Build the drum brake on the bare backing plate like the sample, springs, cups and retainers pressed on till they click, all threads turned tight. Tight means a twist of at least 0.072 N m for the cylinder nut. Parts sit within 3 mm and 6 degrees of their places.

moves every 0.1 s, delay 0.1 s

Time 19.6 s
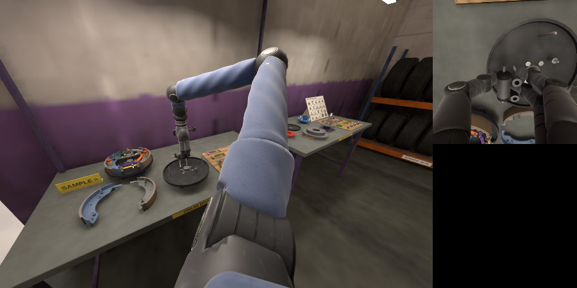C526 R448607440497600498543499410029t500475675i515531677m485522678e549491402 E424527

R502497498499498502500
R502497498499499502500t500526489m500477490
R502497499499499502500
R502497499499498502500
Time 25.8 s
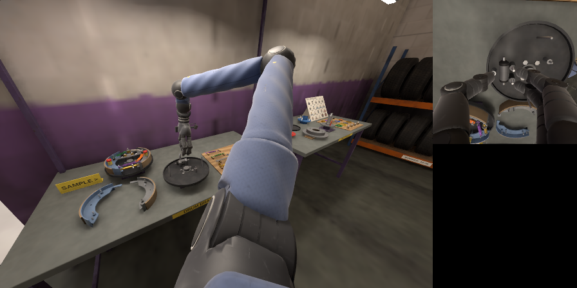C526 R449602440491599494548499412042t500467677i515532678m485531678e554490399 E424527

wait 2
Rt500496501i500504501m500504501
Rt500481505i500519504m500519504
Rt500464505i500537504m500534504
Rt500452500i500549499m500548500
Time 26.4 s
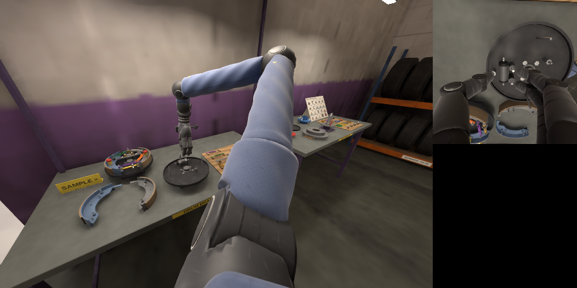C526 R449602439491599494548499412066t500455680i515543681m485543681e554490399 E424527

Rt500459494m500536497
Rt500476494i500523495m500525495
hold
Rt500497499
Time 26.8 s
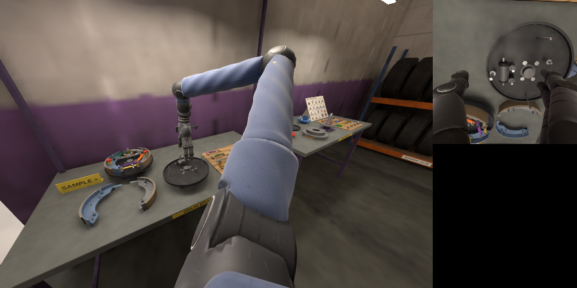C526 R449602439491599494548499412152t500409677i515588679m485587679e554490399 E424527

Rt500501500i500500499m500500499
R501492498t500510500i500491500m500491500
R502483499t500512500i500488500m500488500
R511481500501497500500t500511500i500488500m500488500
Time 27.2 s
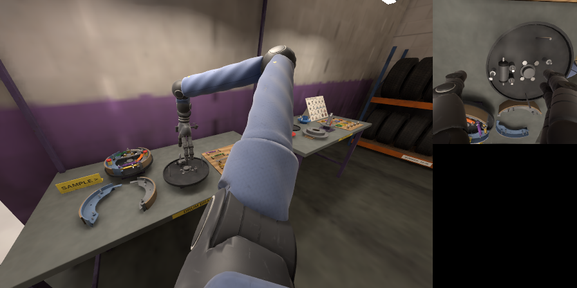C526 R449601439491599494548499412152t500411677i515586678m485586678e554489399 E424527

R525486501501494499500t500509500i500489500m500489500
R539495502500488499500t500507500i500489500m500489500
R550502504501483499500t500506500i500489500m500489500
R556508505501478499500t500506500i500489500m500489500
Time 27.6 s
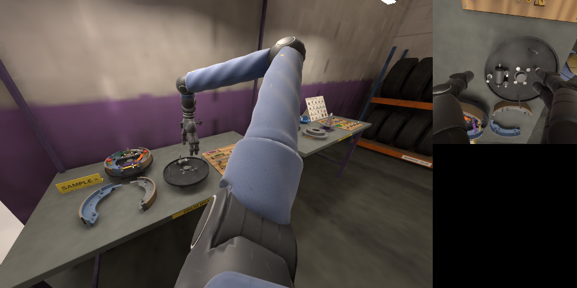C526 R459596441493600494557499418123t500425677i515571678m485571678e560484393 E424527

R559509505502474498500t500507500i500489500m500489500
R559512505502471498500t500508499i500489500m500488500
R559515505502469498500t500508499i500488500m500488500
R558518505502468499500t500509500i500488498m500488498
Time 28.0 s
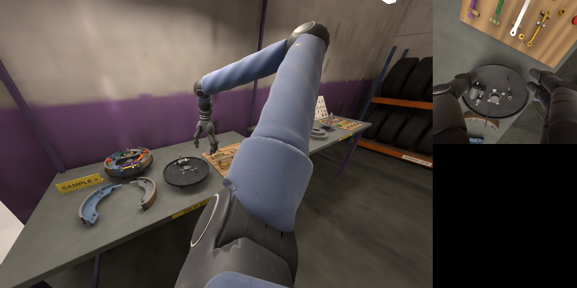C526 R486603444497600494586500449098t500435677i515555678m485555678e570475381 E424527

R558520505503467499500t500509500i500488493m500488492
R557522505503468499500t500510500i500488486m500488486
R556523505503470499500t500509500i500488485m500488485
R554522504502473500500t500511494i500489489m500489490e512501492
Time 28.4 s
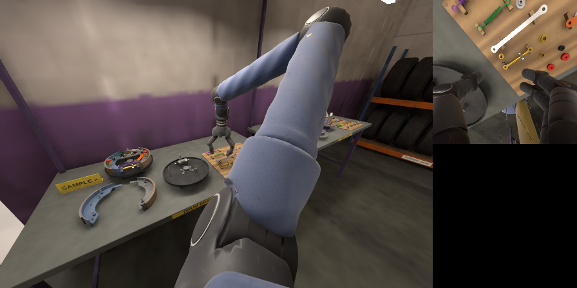C526 R508611446499600496599500489073t500445677i515540671m485540670e574471375 E424527

R551520504502477500500t500512489i500490495m500490495
R543520503502482500500t500512485i500491499m500491499
R533520502502487500500t500512488i500495500m500495500
R522518501502492500500t500509493i500495500m500495500
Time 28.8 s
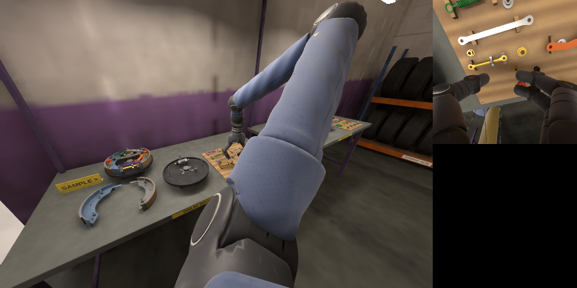C526 R529621449499600498597501524044t500460666i515527660m485527660e579471371 E424527

R511517500501496499500t500507497i500495500m500495500
R503511500t500505499
R500504500t500505500
Rt500507500
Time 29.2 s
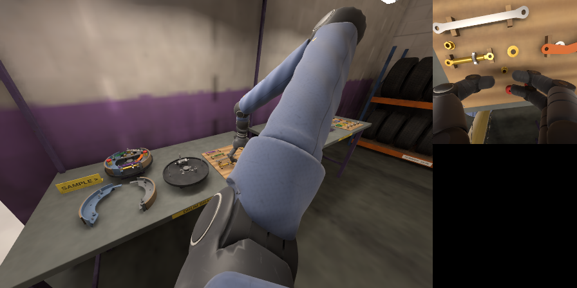C526 R536629449499600499595501532028t500471658i515521660m485521660e580473372 E424527

hold
Rt500501499i500498499m500499499
Rt500504497i500495497m500495497
R499499499t500501499i500498499m500498499
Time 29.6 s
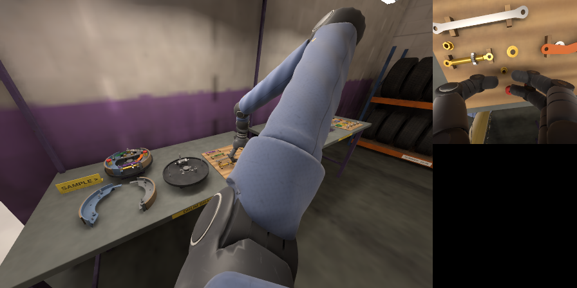C526 R536629449500600500595501531021t500477658i515520660m485520660e580473372 E424527

R498500500t500501501i500502501m500502501
hold
R498499500m500502501
hold
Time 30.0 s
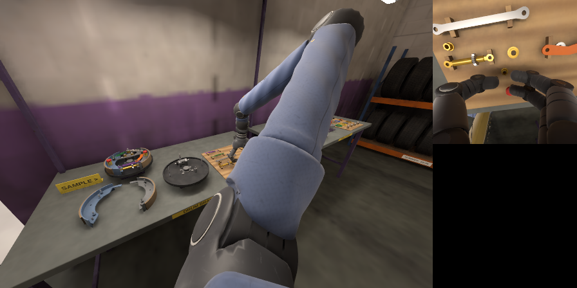C526 R535629450500600499595500531020t500478658i515520660m485520660e580473372 E424527

hold
R501506497
R502513496
R501516497e503515510
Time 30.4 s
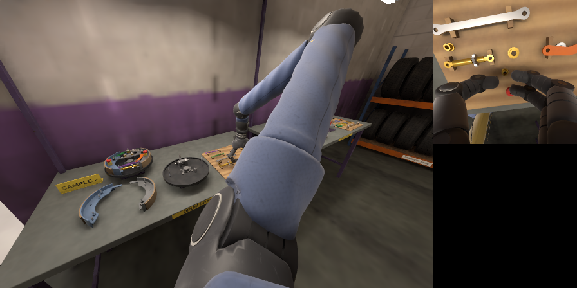C526 R535630449500600499595500531020t500478658i515520660m485520660e580474373 E424527

R500514498
R500512498
R500509499
R499505499
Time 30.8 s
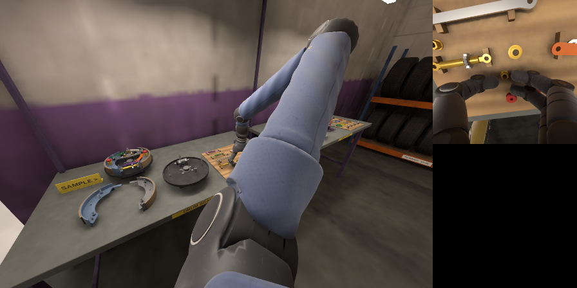C526 R536637449500600499595501531020t500478658i515520660m485520660e580478375 E424527

R499502499
hold
hold
Rt500505501i500495501m500496501
R500500499
